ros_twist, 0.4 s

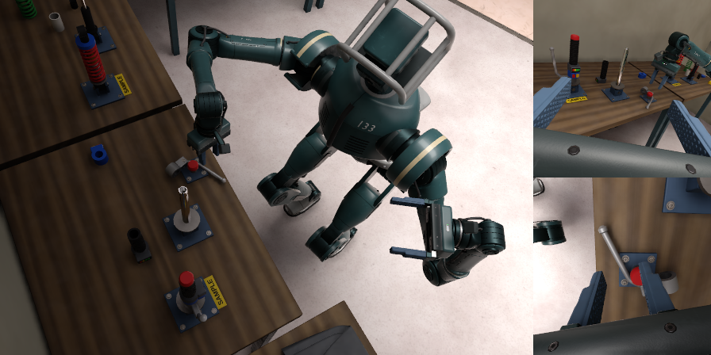R 454 -178 122, 6 7 -100, 100 6 7, 38. L 289 302 303, 67 -74 -7, -74 -67 0, 110. Base. Camera 830 344 1227, -37 -30 -88, -76 64 10

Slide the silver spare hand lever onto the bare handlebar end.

right_twist: {linear: {x: -0.016, y: 0.036, z: -0.051}, angular: {x: -0.71, y: 0.00, z: 0.20}}
right_gripper: {position: 0.038}
left_twist: {linear: {x: 0.000, y: 0.000, z: 0.000}, angular: {x: 0.00, y: 0.00, z: 0.00}}
left_gripper: {position: 0.110}
cmd_vel: {linear: {x: 0.000, y: 0.000}, angular: {z: 0.000}}
